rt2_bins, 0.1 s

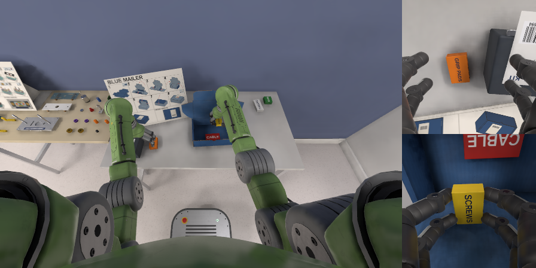R 619 -103 99, 21 2 -98, -7 100 0, 31, tips 18 -24 146, 18 23 146, -18 23 146, -18 -23 146. L 471 302 117, 0 0 -100, -1 100 0, 97, tips 19 56 147, 18 -57 147, -18 -56 147, -18 56 147. Base. Head 0 58. Camera 102 1 786, 53 0 -85, 0 -100 0

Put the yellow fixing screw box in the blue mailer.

0 128 128 116 128 128 128 223 128 128 128 128 128 128 128 128 128 128 128 128 128 128 128 128 128 128 58 128 128 128 128 128 128 128 128 128 128 128 128 128 128 128 128 128
